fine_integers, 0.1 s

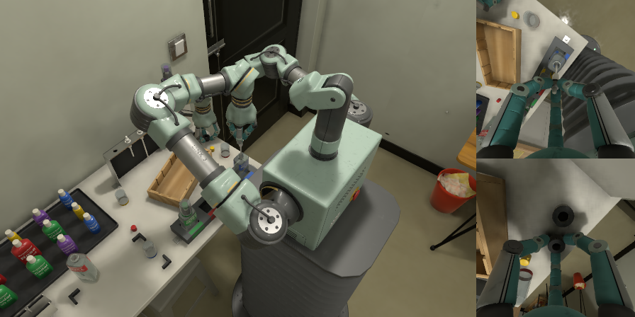R 565 -122 917, 0 0 -100, 4 -100 0, 25, tips 0 -20 147, 20 11 147, -17 10 147. L 329 -57 1123, 2 3 -100, -47 -88 -3, 7, tips 0 11 146, 12 -7 146, -9 -5 146. Base. Camera -178 548 1958, 42 -49 -77, -77 -64 -2
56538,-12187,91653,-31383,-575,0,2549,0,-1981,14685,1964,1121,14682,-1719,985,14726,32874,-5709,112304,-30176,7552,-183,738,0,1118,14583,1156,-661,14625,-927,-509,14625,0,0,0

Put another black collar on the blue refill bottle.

56537,-12189,91653,-31383,-578,0,987,0,-1583,14487,1367,825,14432,-1120,636,14378,32893,-5749,108545,-30190,7564,-202,0,100,-61,13920,-522,180,13624,580,387,13628,-2,7,2
